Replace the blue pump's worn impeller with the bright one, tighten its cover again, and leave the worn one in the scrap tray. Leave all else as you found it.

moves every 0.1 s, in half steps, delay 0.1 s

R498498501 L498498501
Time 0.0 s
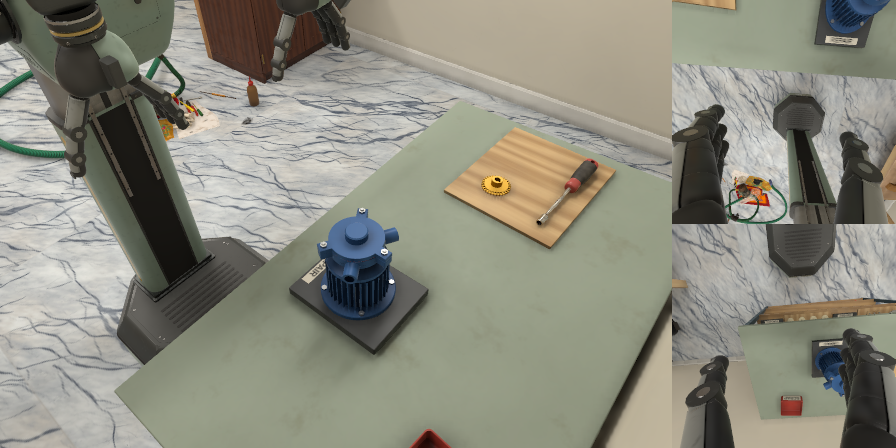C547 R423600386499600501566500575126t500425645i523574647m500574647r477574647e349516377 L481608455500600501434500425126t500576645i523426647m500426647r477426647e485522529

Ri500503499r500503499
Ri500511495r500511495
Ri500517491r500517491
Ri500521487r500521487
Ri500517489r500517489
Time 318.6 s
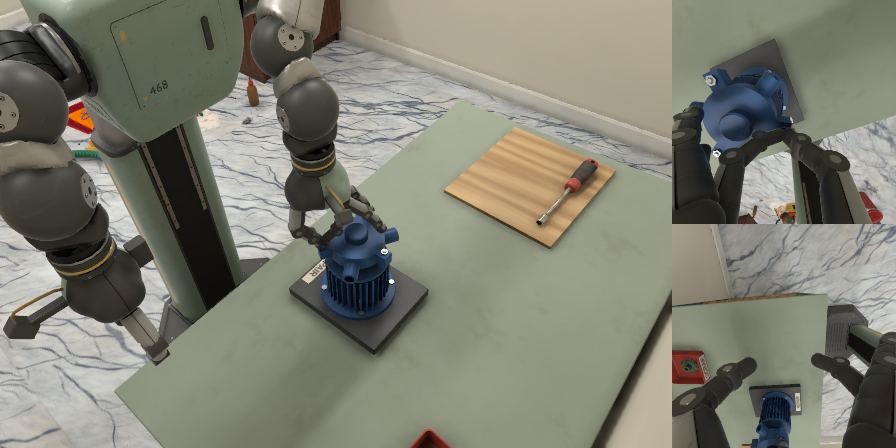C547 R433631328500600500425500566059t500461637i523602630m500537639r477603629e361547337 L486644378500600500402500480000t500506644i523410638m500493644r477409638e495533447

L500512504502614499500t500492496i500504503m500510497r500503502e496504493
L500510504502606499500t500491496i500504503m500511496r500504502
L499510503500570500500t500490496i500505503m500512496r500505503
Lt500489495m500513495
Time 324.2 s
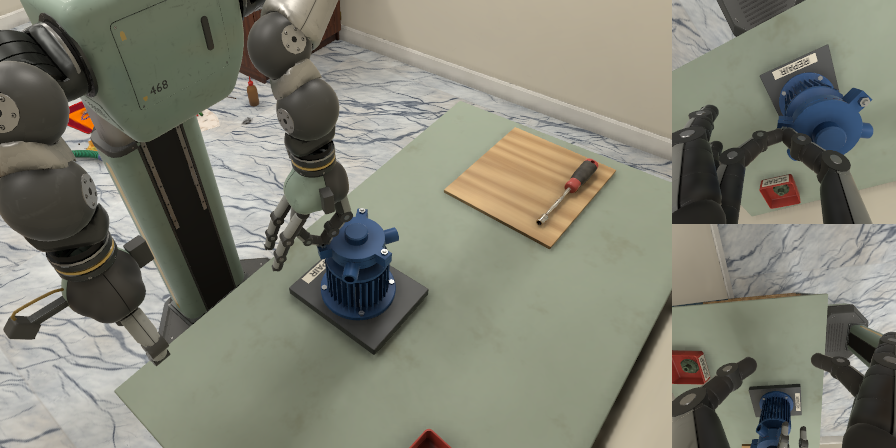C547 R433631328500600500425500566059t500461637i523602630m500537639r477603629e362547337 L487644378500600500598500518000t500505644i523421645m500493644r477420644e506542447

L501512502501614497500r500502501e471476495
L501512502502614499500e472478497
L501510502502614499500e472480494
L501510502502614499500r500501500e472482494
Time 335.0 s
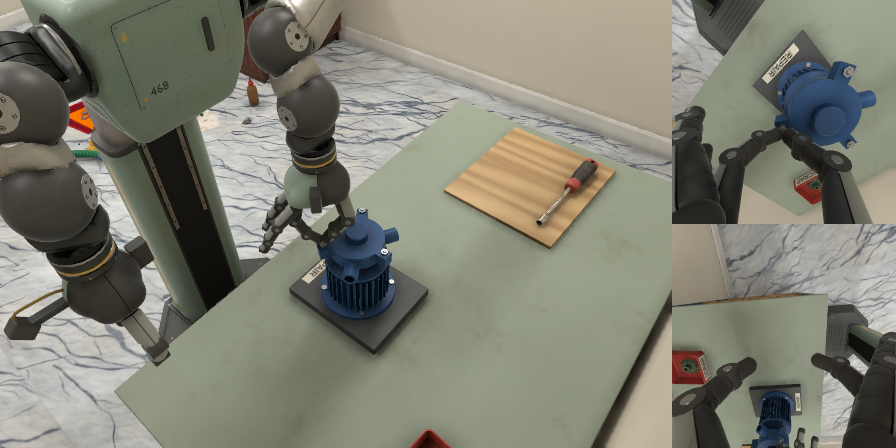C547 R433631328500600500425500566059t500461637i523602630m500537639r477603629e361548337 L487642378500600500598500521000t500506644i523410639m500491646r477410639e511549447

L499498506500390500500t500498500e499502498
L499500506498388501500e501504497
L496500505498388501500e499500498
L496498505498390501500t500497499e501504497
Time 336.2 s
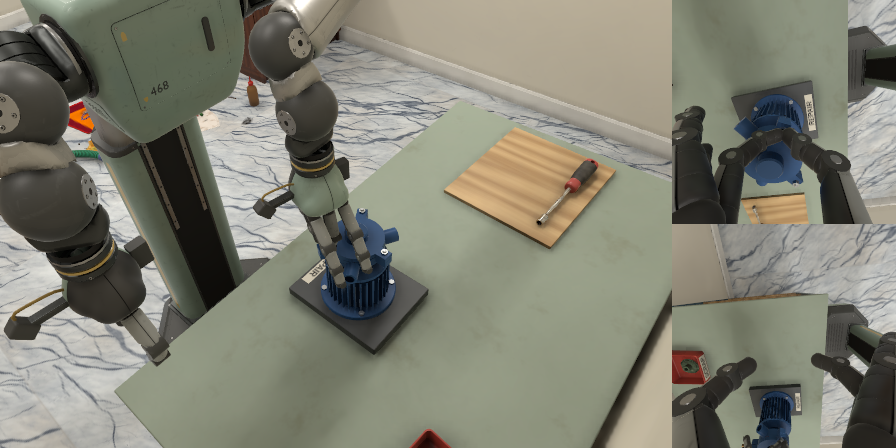C547 R433631328500600500424500566059t500461637i523602630m500537639r477603629e361547337 L486644379500600499464501593000t500506644i523410638m500492644r477410639e514555446

L502514506502610499500t500491496i500501500m500512496r500501500e486480497
L502514506502614499500t500488494i500505503m500517493r500505503e484478498
L503514505502614499500i500506504r500507504e484480498
L503512505502612499500i500506503m500516494r500507504e483482496
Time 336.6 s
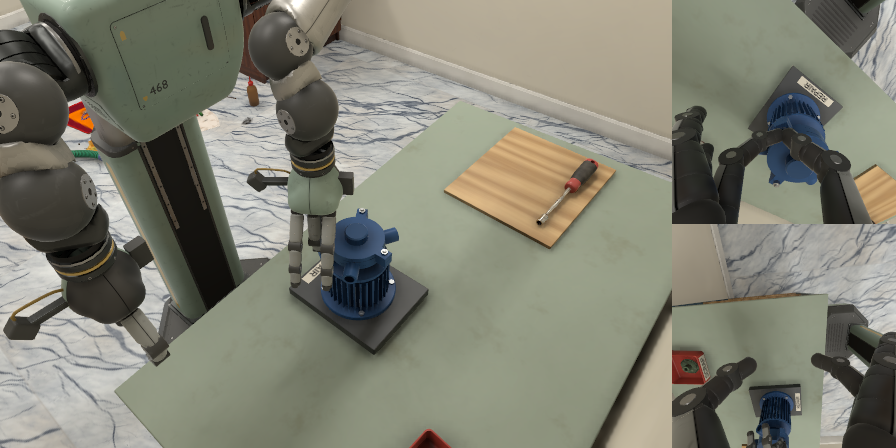C547 R433631328500600500425500566059t500461637i523602630m500537639r477603629e361547337 L487644379500600499534501594000t500505644i523413640m500493644r477413640e511549446

L504512502502614499500i500507504r500507504e481482496
L504512502502614499500i500506503r500506503e477480494
L504512502501614497500i500505503r500505502
L504512502501614497500
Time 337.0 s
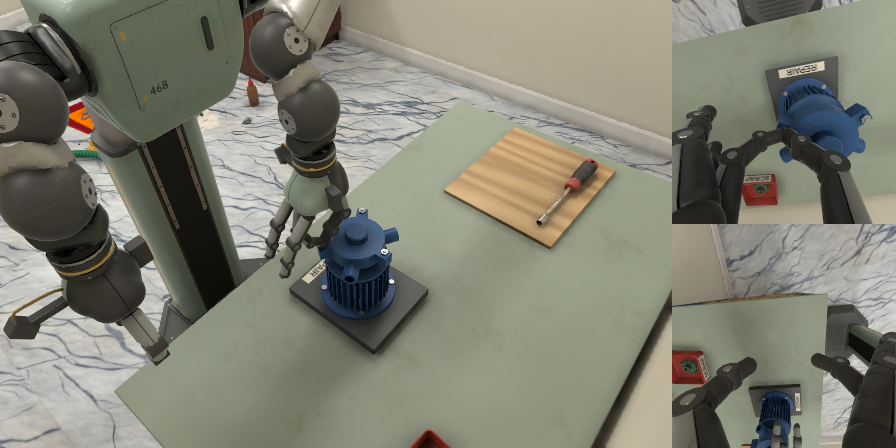C547 R433631328500600500425500566059t500461637i523602630m500537639r477603629e361547337 L487644379500600499593500538000t500505644i523420644m500493644r477421644e507543447

L503512501502614499500
L503512501502616499500e471480492
L503512501501616497500t500489495m500515494e467476493
L502510499501614497500t500494498i500498499m500509498r500498499
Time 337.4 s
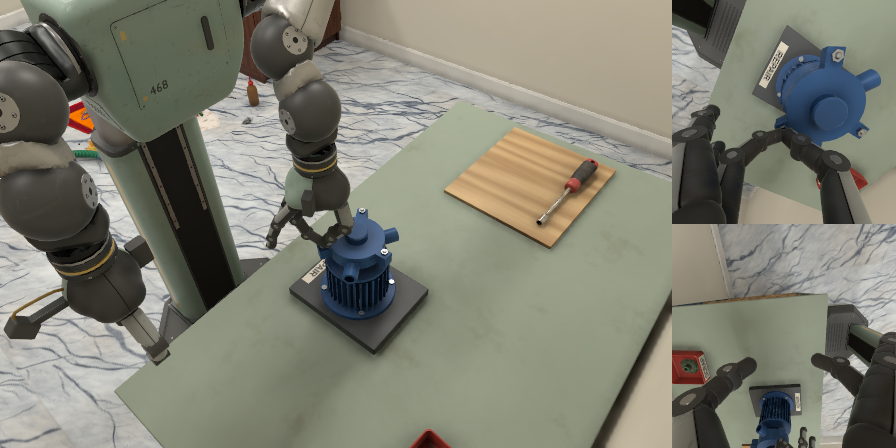C547 R433631328500600500425500566059t500461637i523602630m500537639r477603629e362547337 L487644378500600500590500456000t500505644i523422645m500493644r477422645e501538447

L502510499501612497500t500496499i500494497m500505499r500493497
L502510499501614497500i500491495m500506499r500491496
L501510502501614497500t500495498i500491495r500491495e481492493
L499510503499612498500t500494497m500508498e495502496
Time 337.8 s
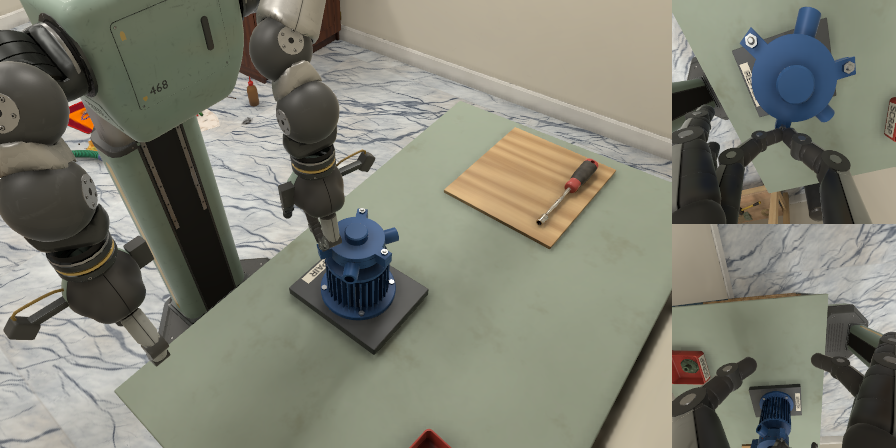C547 R433631328500600500425500566059t500461637i523602630m500537639r477603629e362547337 L486644378500600500518500402000t500506644i523413641m500492644r477413640e496534446

L499510503500612500500t500493497m500509497r500498499e497502495
L501510502502614499500t500492497i500501500m500510497e498504494
L501510502501614497500t500492496i500502501m500511496r500502501e500506493
L501510502499614498500t500491496i500503502m500513496r500504502e498504497
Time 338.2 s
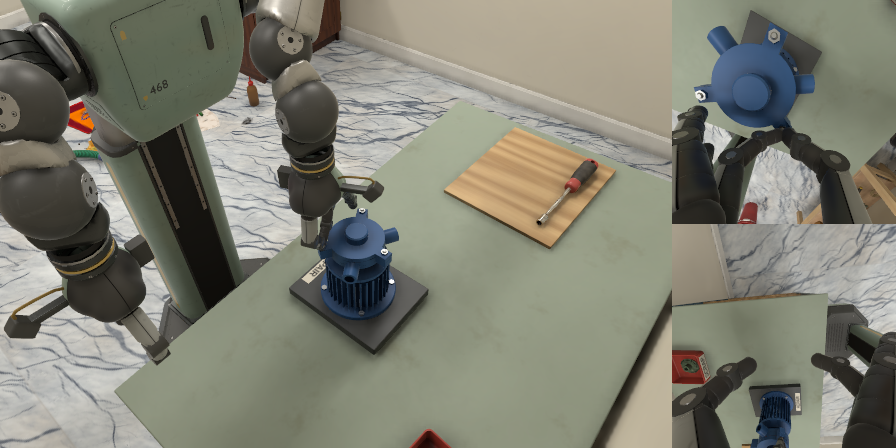C547 R433631328500600500424500566059t500461637i523602630m500537639r477603629e362547337 L486644378500600500449500414000t500505644i523413640m500492644r477412640e495533446

L501510502499616498500t500490495i500503502m500514495r500504502e500504496
L501510502499616498500i500504502m500515494r500504502e500504496
L501510502502614499500t500489495i500505502m500516494r500504503e504508495
L498510501502612499500i500505502r500505503e496502493
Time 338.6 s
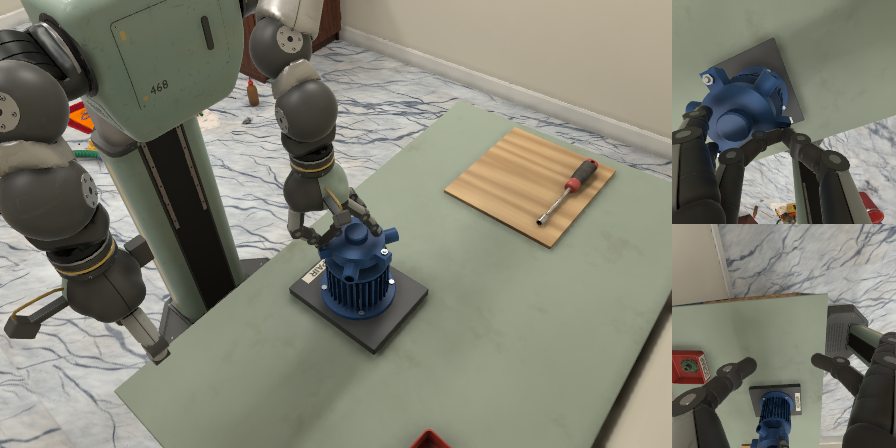C547 R433631328500600500424500566059t500461637i523602630m500537639r477603629e362548337 L486644379500600500402500481000t500505644i523417643m500493644r477417642e495533447

L499510503500614500500i500504502m500516494
L498510504500608500500
L498508504500570500500i500502501r500502501
hold
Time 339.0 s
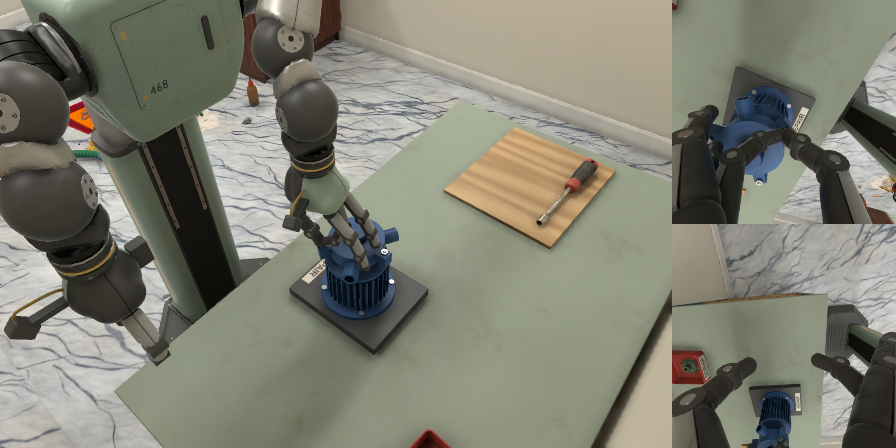C547 R433631328500600500425500566059t500461637i523602630m500537639r477603629e361547337 L486644379500600500413500549000t500505644i523421644m500493644r477421645e491530447

L499510503500506500500
Lr500501500
R499496503 L498508504t500488494
R501488502e503490501 L498498504r500501500e501496494
R501472502e503474501 L498482504m500516493e501480494
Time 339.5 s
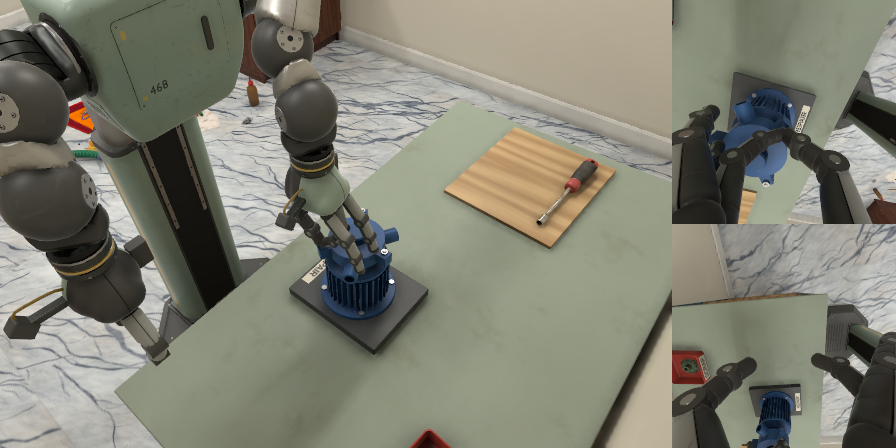C547 R433630328500600500425500566059t500461637i523602630m500537639r477603629e361547337 L486644379500600500413500549000t500505644i523422645m500493645r477422645e491529446

R499458503e503462501 L499464503t500489495m500515493e501466497
R499454506e502460499 L500456504t500489494m500516492r500499500e499460498
R499460506e503462498 L499460506e500462496
R499476503e505474497 L499476506e501476494
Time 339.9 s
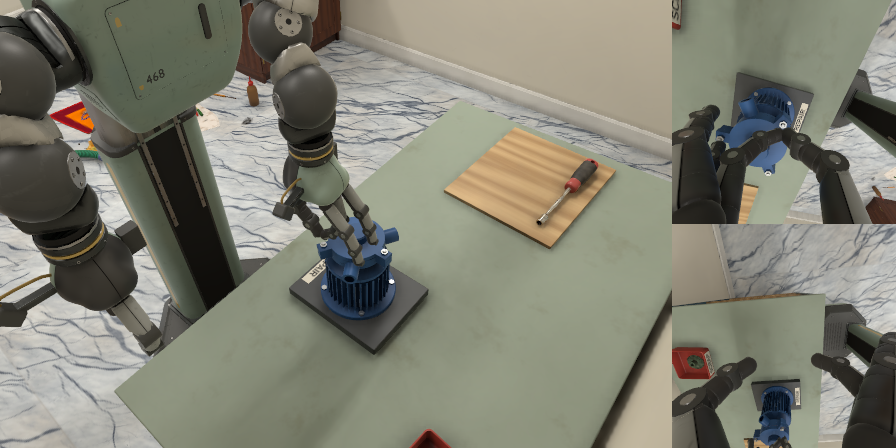C547 R433622328500600500425500566059t500461637i523602630m500537639r477603629e361538337 L486637379500600500413500550000t500505644i523422645m500493645r477422645e490521447

Lr500501500
L501500502
Lt500491496i500504502m500513495r500503501
Lt500498499i500506503m500502499r500505502
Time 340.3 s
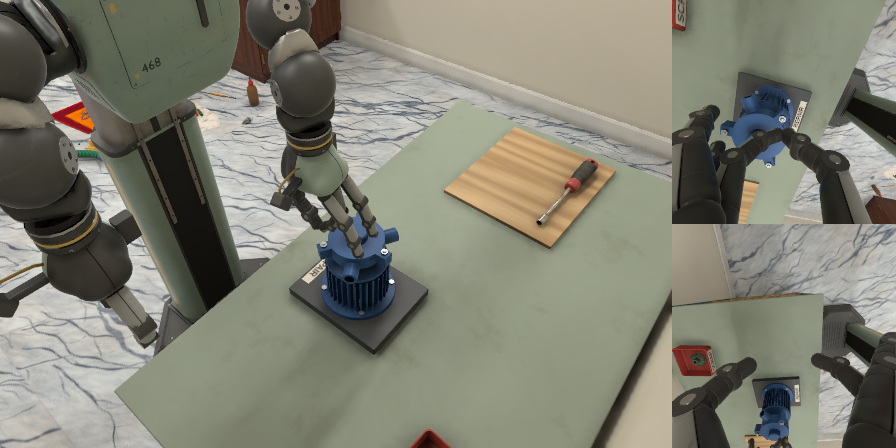C547 R433621327500600500425500566059t500461637i523602630m500537639r477603629e361537337 L486636378500600500413500550000t500505644i523422645m500493645r477423645e491520446

Lt500499499i500498499m500501500r500497499
R499498506t500498501m500502501 Lt500499499i500491496r500492496
Rt500489507m500510506 Li500488494r500488494
Rt500476510m500522509 Li500490495m500502499r500490495
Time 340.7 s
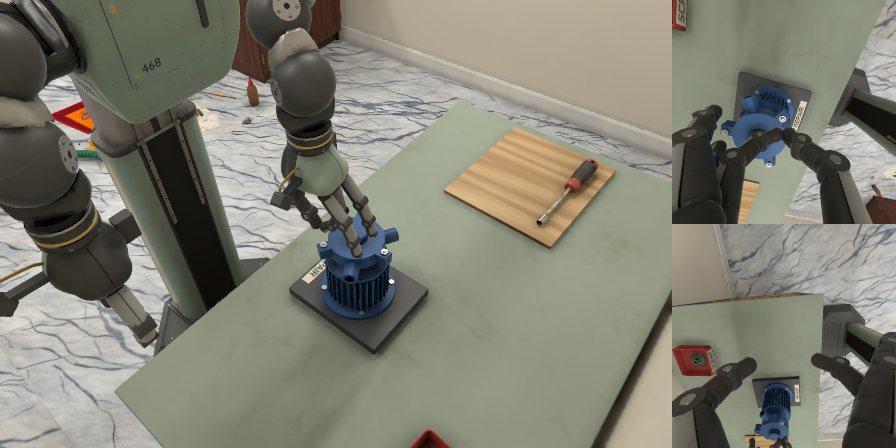C547 R433620328500600500425500566061t500460637i523602630m500539639r477603629e361537337 L486635379500600500413500550000t500506645i523419644m500492646r477420644e491520446

Rt500471508m500529507 Li500493496r500493496
Rt500475502m500525502 Lr500496497
Rt500485499m500515499 Li500497498r500497498
Rt500492498
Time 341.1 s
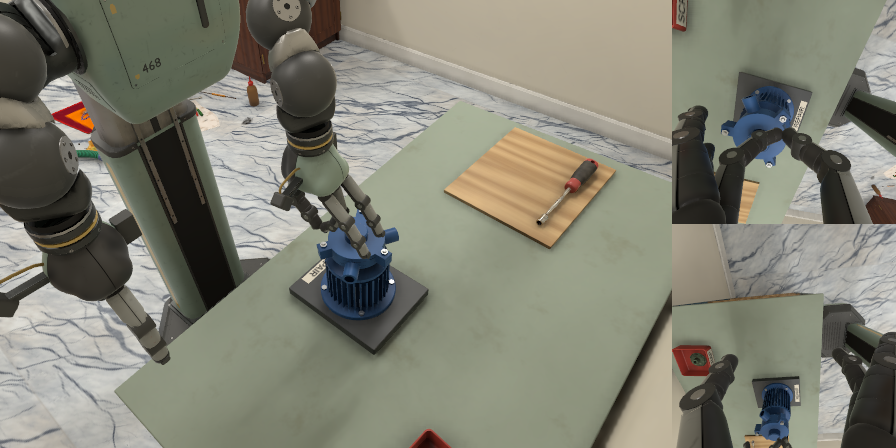C547 R433621328500600500425500566123t500430646i523602630m500570647r477603629e361537337 L486635379500600500413500550000t500506644i523411639m500492646r477411639e491520446

hold
hold
Rt500502500m500497500 L516502511500478500500t500499499i500499499m500501499
Rt500506500m500494500 L534504523499454498500t500508501i500495497m500494501r500496497
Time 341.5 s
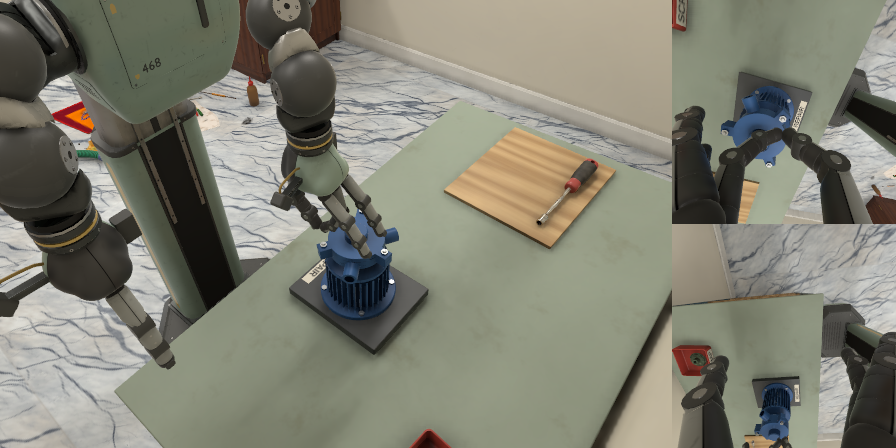C547 R433620328500600500425500566126t500425645i523602630m500574646r477603629e361537337 L486635379500600500412500548000t500506644i523410638m500492646r477409638e492520447

Rt500510500m500491500 L553508535498430497500t500520501i500491493m500483502r500491493e559522521
Rt500511500m500490500 L566512540498412497500t500526500i500490492m500478501r500490492e586540530
Rt500510500m500489500 L576514548498398497500i500492494e587544535
Rt500508500m500489500 L579514549497394495500r500496497
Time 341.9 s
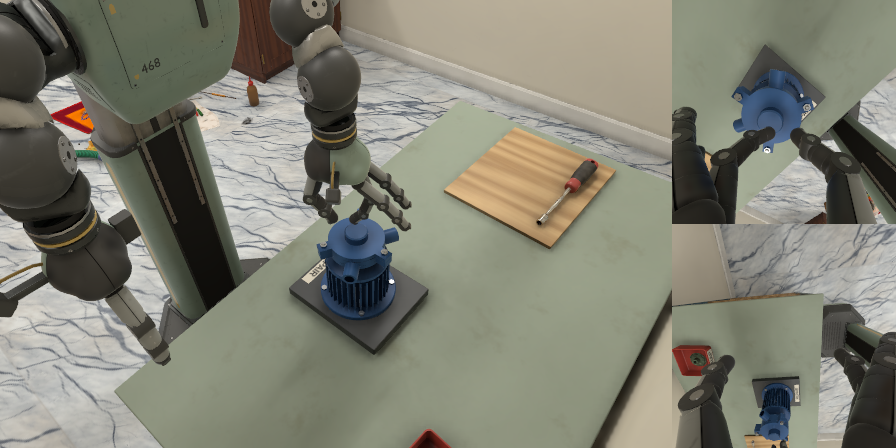C547 R433620328500600500425500566109t500436645i523602630m500562647r477603629e361537337 L499637386503600500400503493031t500524645i523401632m500475647r477401632e508526454

Rt500506500m500489500 L578512547496394493500
Rt500506500m500489500 L575512547493394493500t500502500m500499500r500498499e561540539
Rt500506500m500489500 L576512548491392494500e561544544
Rt500507500m500488500 L580514551491392494500
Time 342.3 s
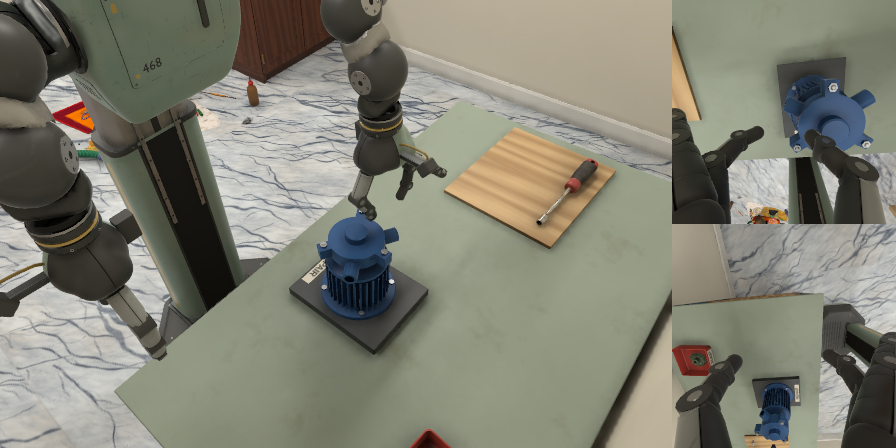C547 R433620328500600500425500566086t500444645i523602630m500548647r477603629e361537337 L518641397508600500445504417046t500533645i523397629m500469647r477397629e521534464

Rt500508500m500489500 L582514550491394494500
Rt500509500m500495500 L579512549490392495500
Rt500509500m500496500 L578512547487392494500
Rt500509499 L578512547486392493500e528528539
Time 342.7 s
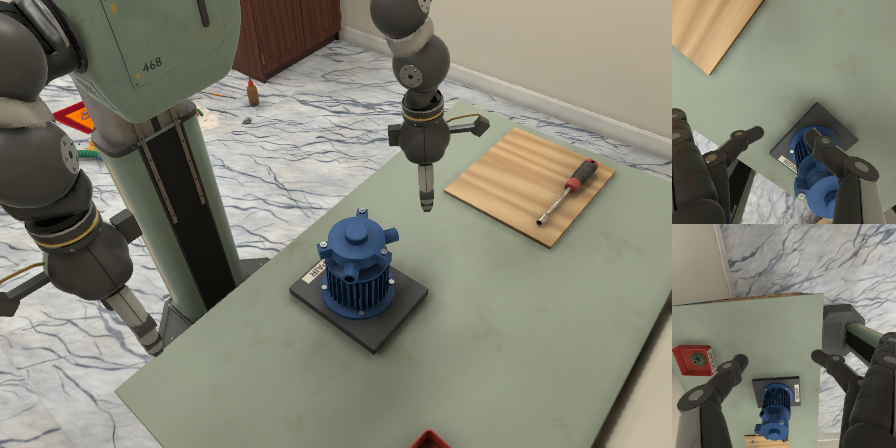C547 R433621328500600500424500566070t500451646i523602630m500539647r477603629e361537336 L534643405511599501513499401046t500533645i523397629m500469647r477397629e530541474

Rt500509499 L579512549486394493500e524526537
Rt500505500i500499500m500487498r500499501 L579512549486394493500e522528538
Rt500499500i500501499m500499500r500500499 L579512549483394492500e522532538
Rt500502500m500502500 L579514549481394493500e521532536
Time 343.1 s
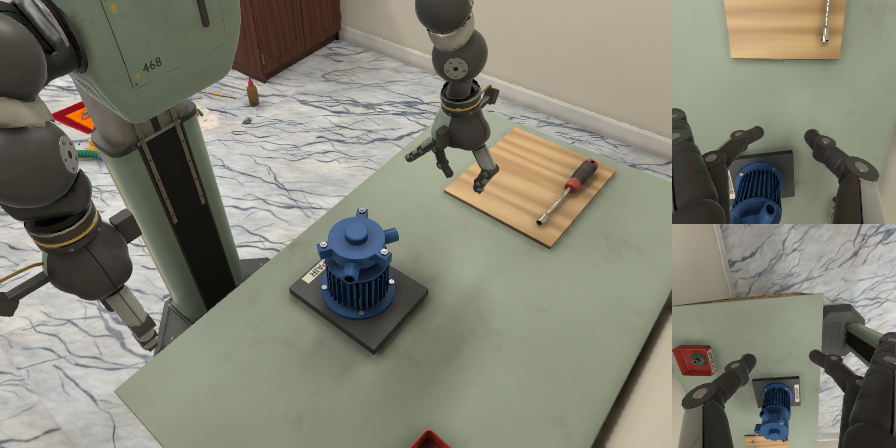C547 R433621328500600500425500566055t500459645i523600631m500532646r477602630e361537337 L551646415516599501579488440046t500533645i523397629m500469647r477397629e535547484

L578512547480394491500
Rt500503500i500503497r500504496 L576512548480394491500
Rr500504496 L578512547478394492500
L578512547476396492500e511530528
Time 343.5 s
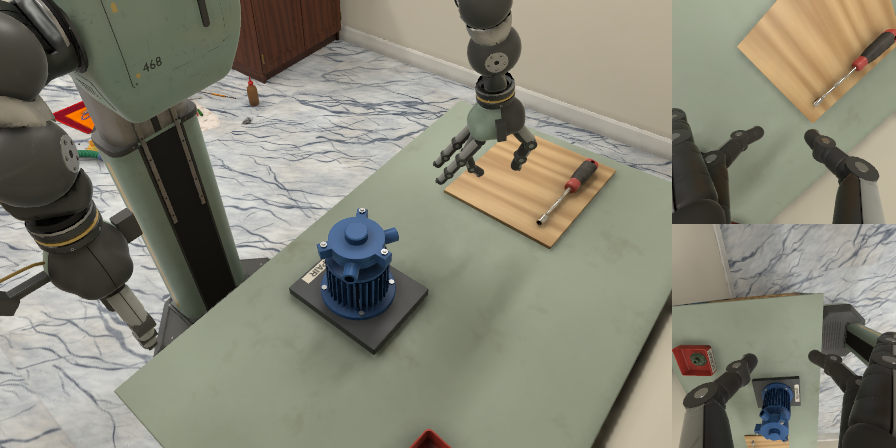C547 R433620328500600500425500566058t500460645i523601631m500536646r477599632e361537336 L569649425520598502596480518046t500533645i523397629m500469647r477397629e539554492

Ri500503497 L579512549475394490500e509528525
L578512547475396490500e509530521
L578510547473396491500e509532518
L576512548471398492500e508532516
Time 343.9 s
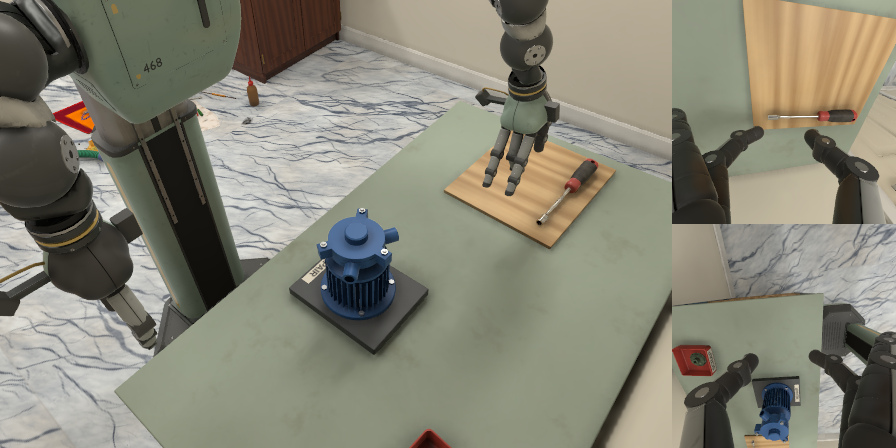C547 R433620328500600500425500566058t500461645i523600631m500537646r477599632e361537337 L586652435525597502552485584046t500533645i523397629m500469647r477397629e541560498

L576512548470398491500
L578512547470398491500
L577510546469398492500
L574514545467402490500
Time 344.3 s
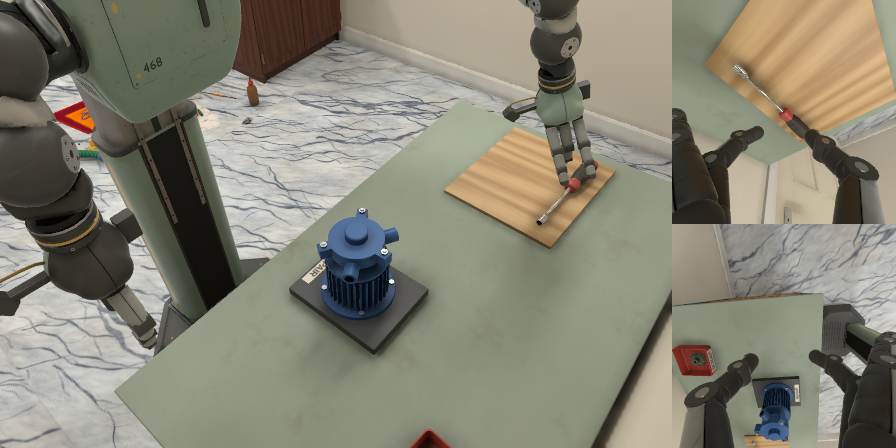C547 R433620328500600500425500566058t500461645i523600631m500537646r477599632e361537337 L604655444528596502477505597046t500533645i523397629m500469647r477397629e542568500

L559534536475422490500
L537552524484448494500e503534482
L516554511492474495500
L504540502
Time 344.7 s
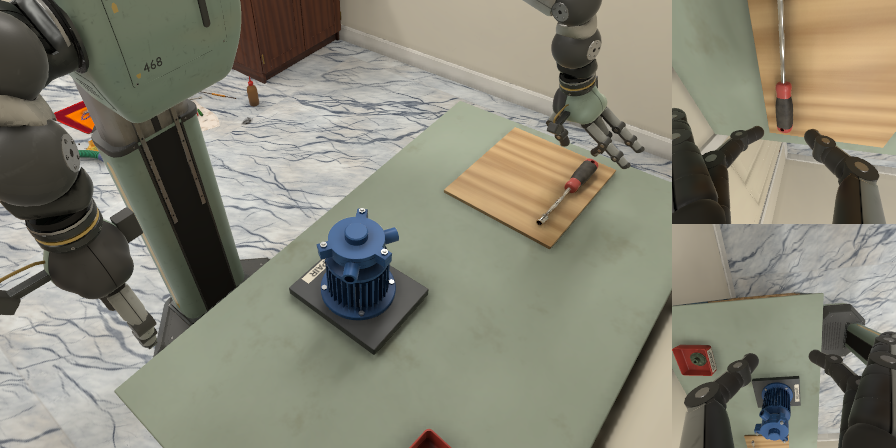C547 R433620328500600500425500566058t500461645i523600631m500537646r477599632e361537337 L615664451531595503433520571046t500533645i523397629m500469647r477397629e543575499

L497522499
L496504500
hold
hold
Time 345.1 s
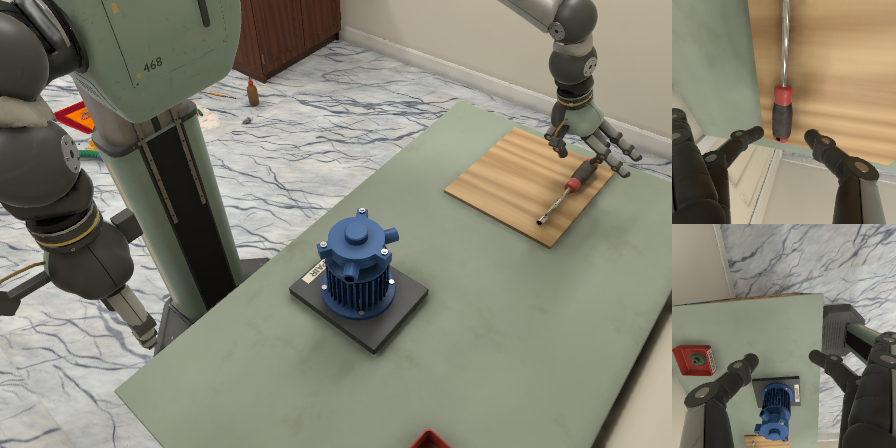C547 R433620328500600500424500566058t500461645i523600631m500537646r477599632e361537337 L616669451532595503432521570046t500533645i523397629m500469647r477397629e543576499

hold
hold
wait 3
R496500500 L494498499
hold
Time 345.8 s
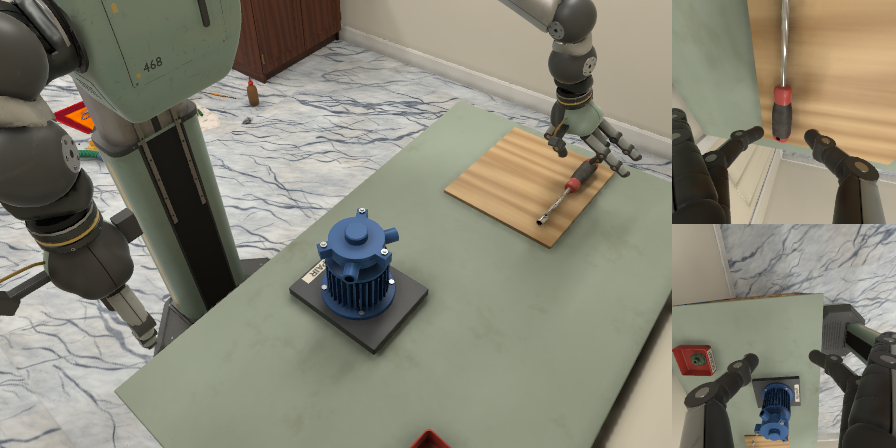C547 R433620328500600500424500566058t500461645i523600631m500537646r477599632e361537336 L615669451532595503432521571046t500533645i523397629m500469647r477397629e543576499

R497498499
hold
L498498501
L500500500
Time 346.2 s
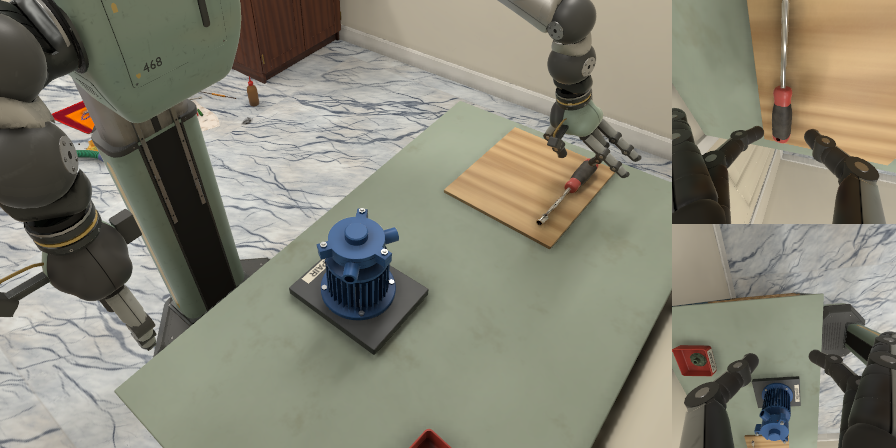C547 R433620328500600500425500566058t500461645i523600631m500537646r477599632e361537337 L615669451532595503432521571046t500533645i523397629m500469647r477397629e543576499

L501512494
L502526489500498500500
L504534488500496500500
L506534491
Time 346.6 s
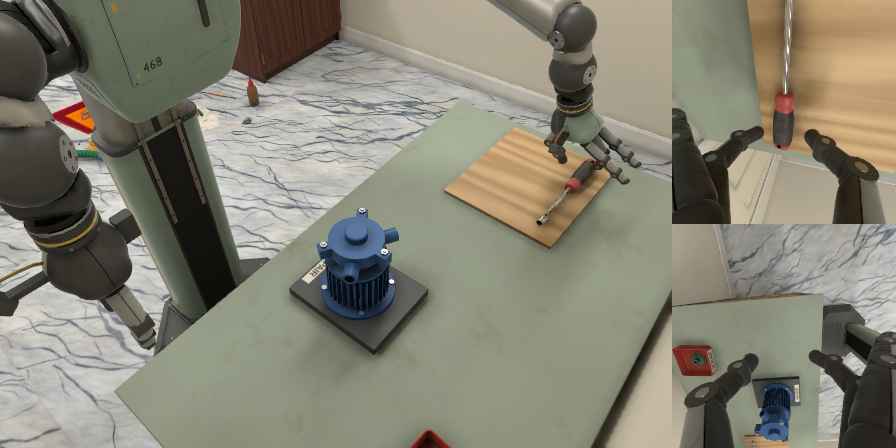C547 R433620328500600500425500566058t500461645i523600631m500537646r477599632e361537337 L616674448532595503431521570046t500533645i523397629m500469647r477397629e543580494

L508530497499498498500
L507524500
L507520503
L504516502500500500500
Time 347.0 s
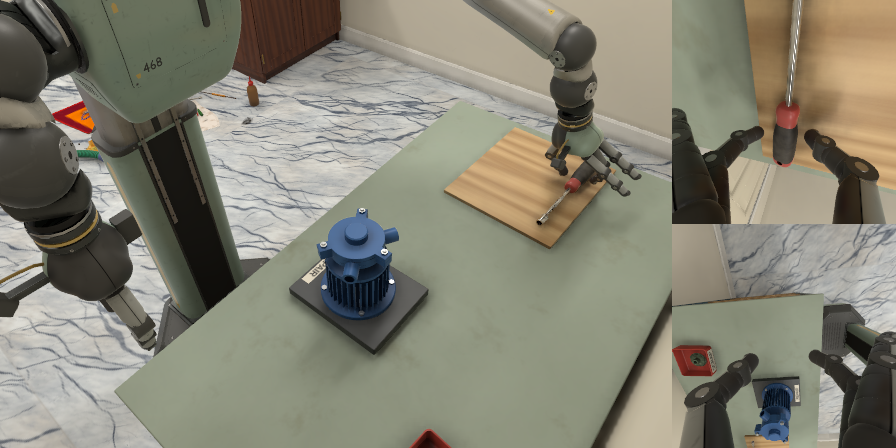C547 R433620328500600500424500566058t500461645i523600631m500537646r477599632e361537337 L618680448532595503430521569046t500533645i523397629m500469647r477397629e542584490

L501510502
L498502501
hold
hold
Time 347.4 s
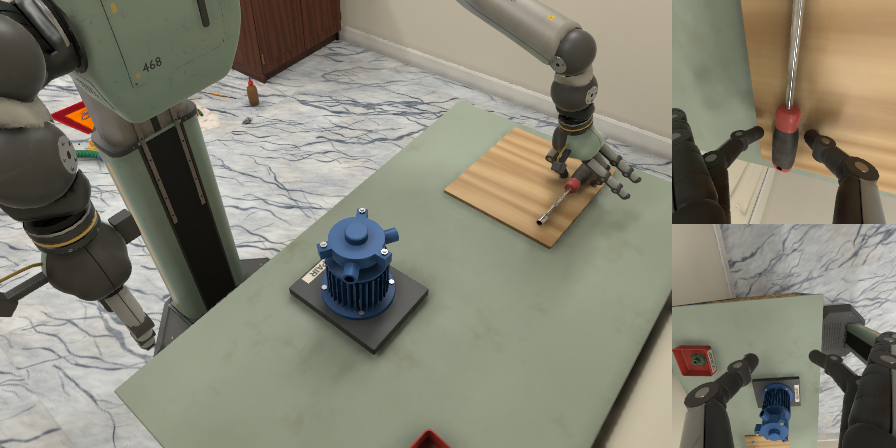C547 R433620328500600500425500566058t500461645i523600631m500537646r477599632e361537337 L619681448532595504430520569045t500533645i523397629m500469647r477397629e542585489

Lt500499500m500502500
Lt500496500m500505500
hold
Lt500496500m500505500
Lt500496500m500505500
Lt500496500m500505500
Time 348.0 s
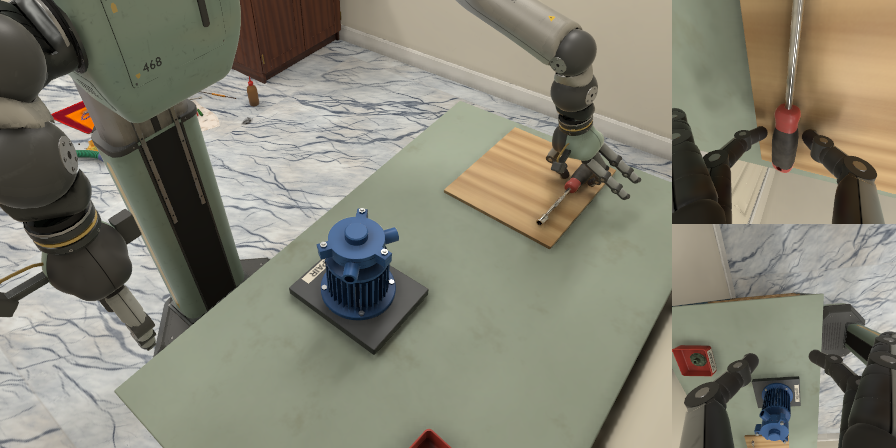C547 R433620328500600500425500566058t500461645i523600631m500537646r477599632e361537336 L619681448532595504430520569036t500529645i523397629m500475647r477397629e542585489

Lt500496500m500505500
Lt500496500m500505500
Lt500496500m500505500
Lt500499500m500505500
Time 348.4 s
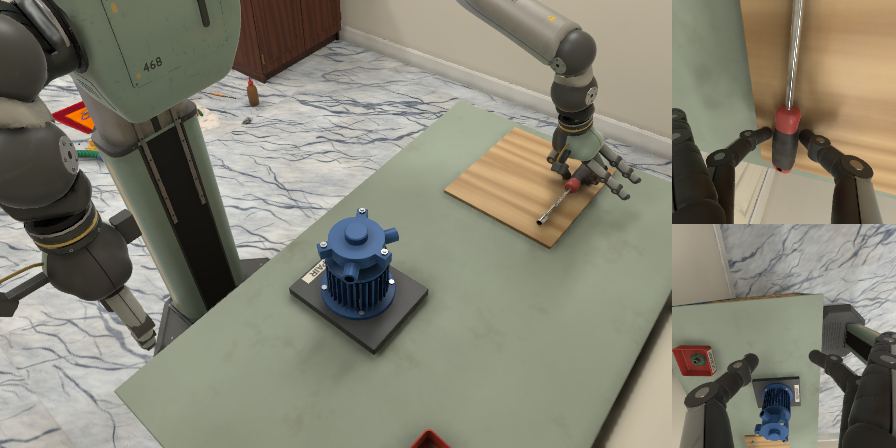C547 R433620328500600500425500566058t500461645i523600631m500537646r477599632e361537337 L619682448532595504430521569028t500526645i523397629m500480647r477397629e542585489

Lt500495499m500508497
Lt500482494i500503502m500526488r500503503
Lt500471487i500506505m500540475r500506505
Lt500477490i500506505m500532483r500508506
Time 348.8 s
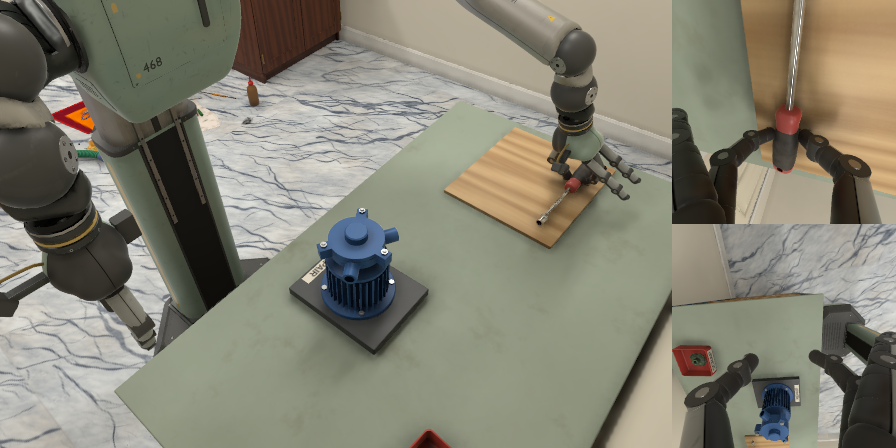C547 R433620328500600500425500566058t500461645i523600631m500537646r477599632e361537337 L619682448532595503430521569022t500524644i523401632m500484645r477401633e542585489

Lt500482494i500506505m500524490r500506505
Lt500485495i500506505m500521491r500506505
Li500507505r500507505
Li500507505
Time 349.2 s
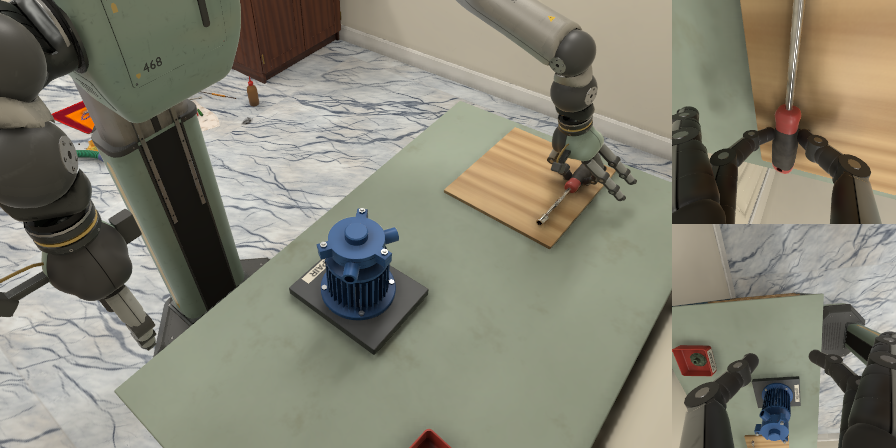C547 R433620328500600500425500566058t500461645i523600631m500537646r477599632e361537337 L619681448532595503430521569023t500524644i523409638m500483646r477409639e542585489

hold
Li500505503r500504502
L498494501i500503502r500505503
L498488501
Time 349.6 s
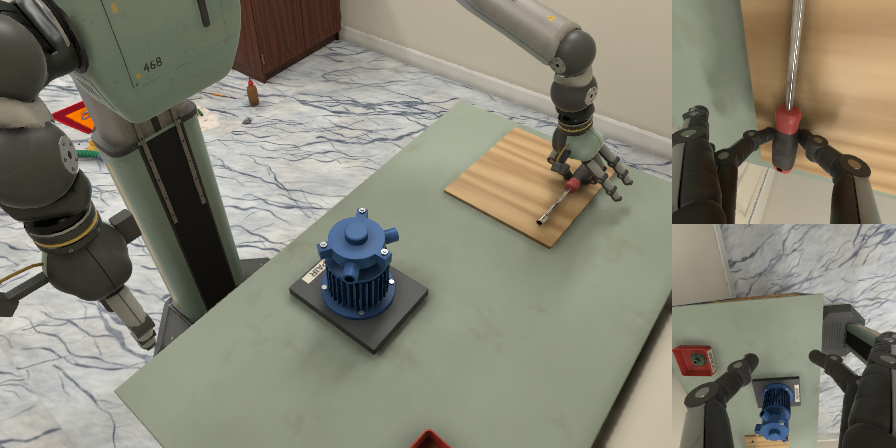C547 R433620328500600500425500566058t500461645i523600631m500537646r477599632e361537337 L619681448532595504430521569023t500524644i523414641m500483646r477414641e542585489

L497478502i500502501r500505502
L494470502i500500499r500503501
L490460499499502498500
L487454499496504498500t500481493i500502501m500527487r500504502
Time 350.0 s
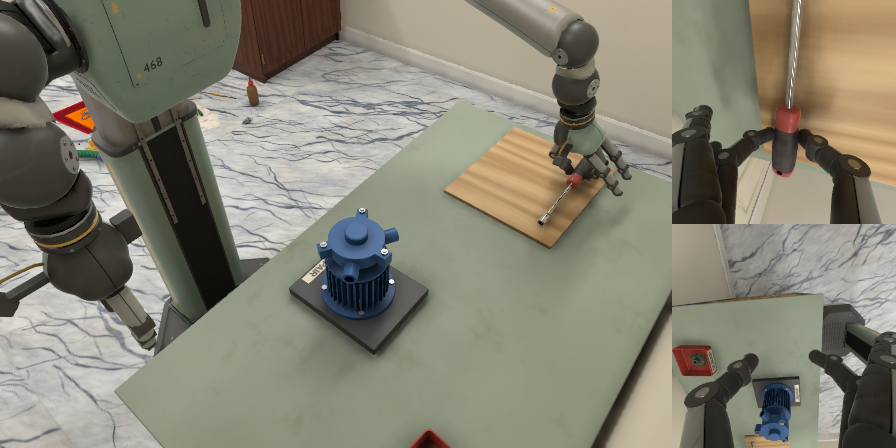C547 R433620328500600500424500566058t500461645i523600631m500537646r477599632e361537337 L618674448533594503432522569023t500524644i523415641m500483646r477418643e542581492

Re504500500 L482448497492512491500t500478491i500506503m500531484e503466560
L475442497487522484500t500475489m500535480e499464591
L463436495485526481500t500472487i500504502m500539476e492470603
L457432492483528480500t500469485i500503501m500542473e483478606
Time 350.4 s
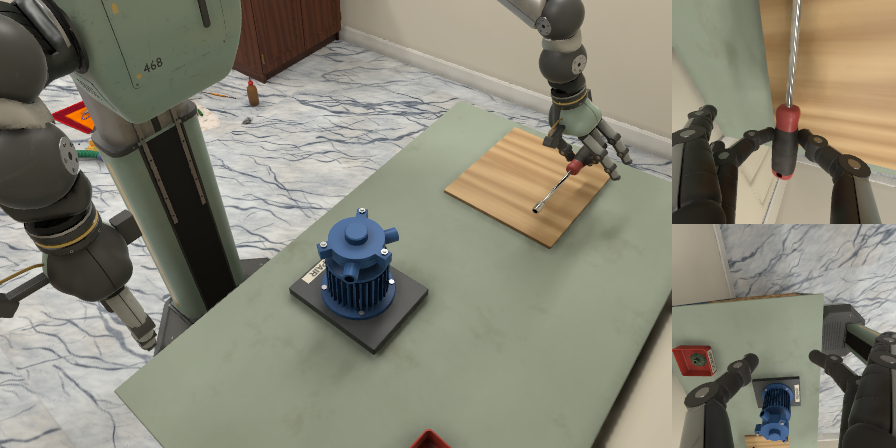C547 R433620328500600500424500566058t500461645i523600631m500537646r477599632e361537337 L613663447542590491444534576022t500523644i523420644m500483646r477422645e542574511

L446428487481530479500t500468484m500544470e478486602
L438424481480532477500
L425424477479534475500
L417422475478536474500
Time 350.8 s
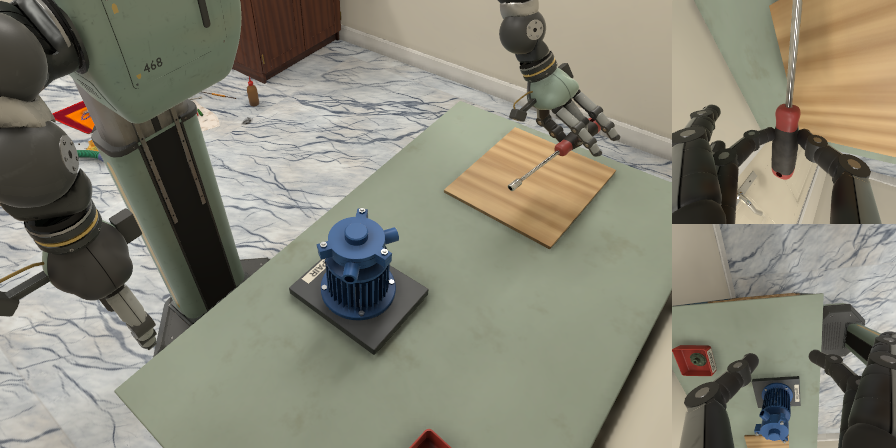C547 R433620328500600500425500566058t500461645i523600631m500537646r477599632e361537337 L599645442554576464475555580021t500523644i523422645m500484646r477422645e535573534

L408422471477538472500
L400422467476540470500
L394424464475542469500
L389428460474544467500
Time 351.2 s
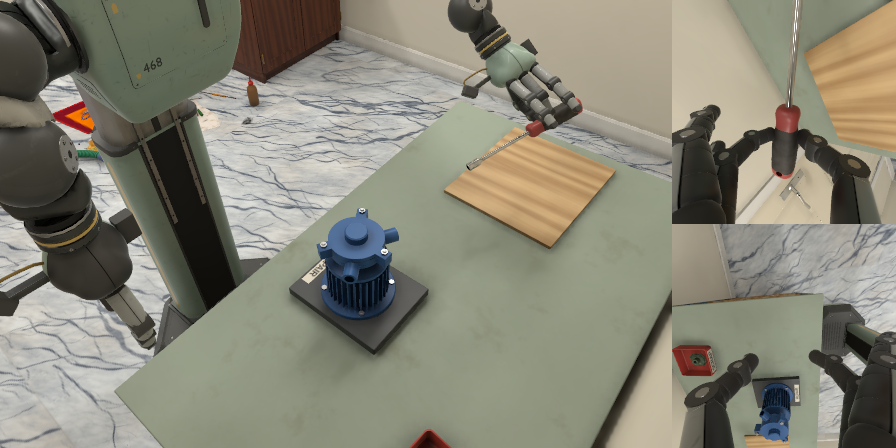C547 R433620328500600500425500566058t500461645i523600631m500537646r477599632e361537337 L577627434554554436513570570021t500523644i523422645m500484646r477422645e525578553

L385432458473546465500
L382438457472548463500
L383442454472550463500
L386448452472548463500
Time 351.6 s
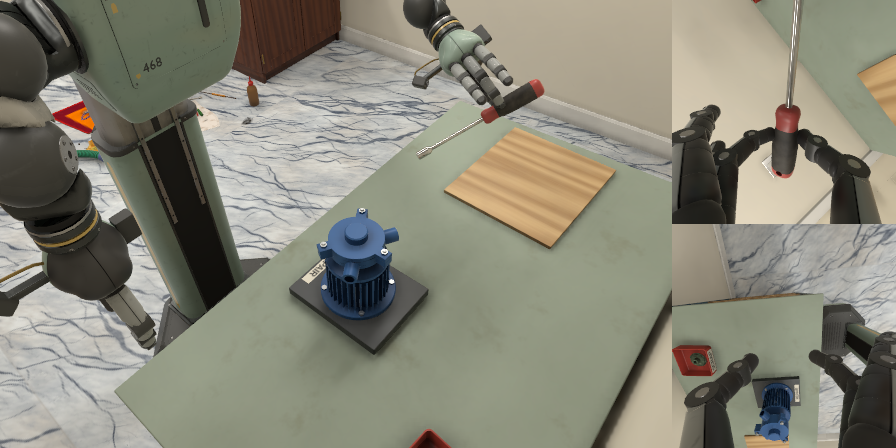C547 R433620328500600500425500566058t500461645i523600631m500537646r477599632e361537337 L555615425540530413549573548021t500523644i523422645m500484646r477422645e516582563

L388454451471548462500
R501498502500498500500 L392460451472548463500
R515492512500486500500 L400466452473548465500
R535482525500472500500 L405472452475546464500e549500447
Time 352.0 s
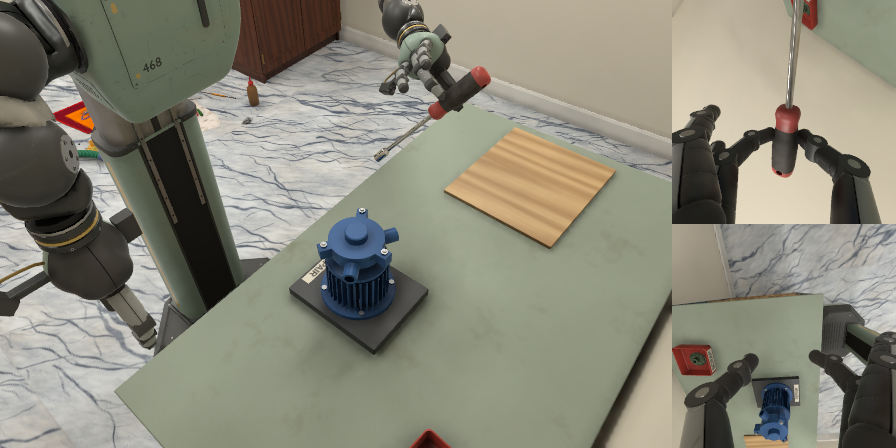C547 R435620329500600500422500562058t500461645i523600631m500537646r477599632e363536337 L531605414511503401578561510021t500523644i523422645m500484646r477422645e519583559

R557470537500456500500 L414480455476544466500
R574464545500442500500 L422482457476542466500
R583460551500436500500 L432490461478538469500
R586456556500432500500e584454534 L440492462477538472500
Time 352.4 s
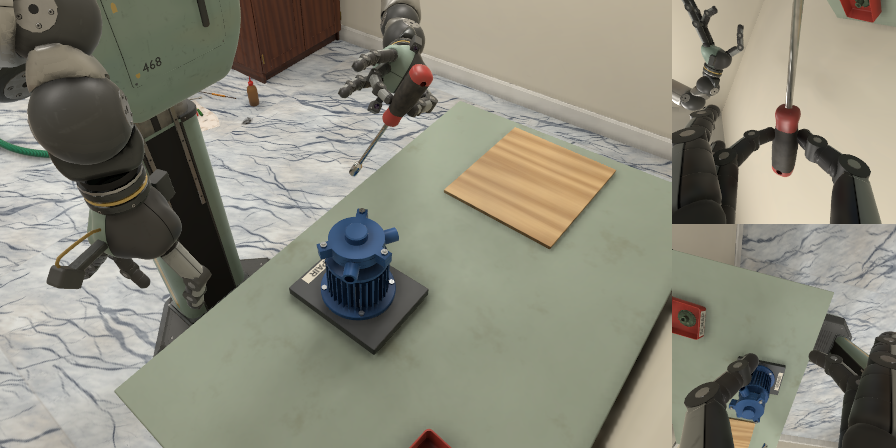C547 R452612339500600500402500521058t500461645i523600631m500537646r477599632e377528340 L512601404475484404589536471021t500523644i523422645m500484646r477422645e530583546

R587456558500430500500e584454541 L450496466481536474500
R586456556499430498500e583460544 L456498469482532476500
R585456555500432500500e581466548 L464500473482530476500
R585456555500432500500e582470554 L472502475483528478500
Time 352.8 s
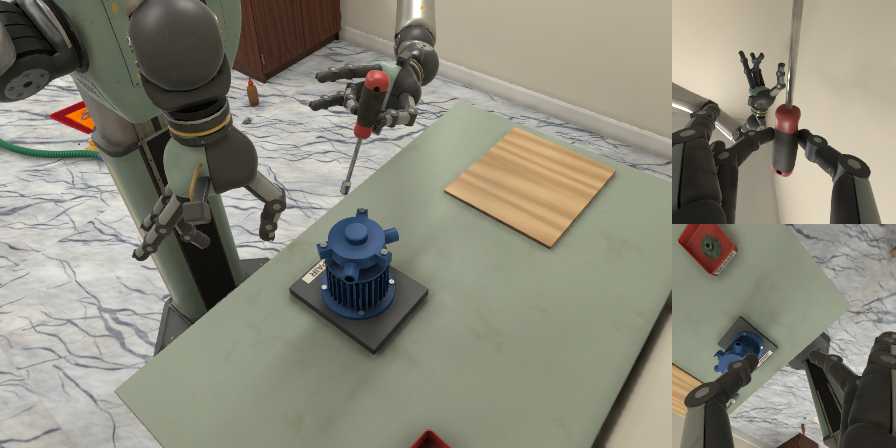C547 R469603349499600499403499475058t500461645i523600631m500537646r477599632e395519350 L503601398452479415584517449021t500523644i523422645m500484646r477422645e537584531

R585458555500432500500e581472560 L480502480486526478500
R585458555500432500500e578476566 L485502484487524480500
R579464556500442500500e574484567 L489500490491516487500
R575470561501454497500 L491500494
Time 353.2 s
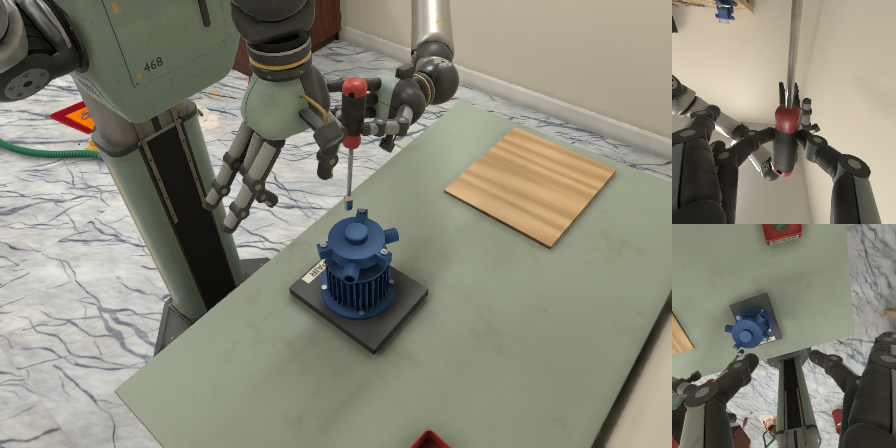C547 R488595361499600499426499433058t500461645i523600631m500537646r477599632e412513365 L500602395436479426576500434021t500523644i523422645m500484646r477422645e540584520

R566482565501474497500
R556494564 L496498500500500500500
R553500564
R548500564
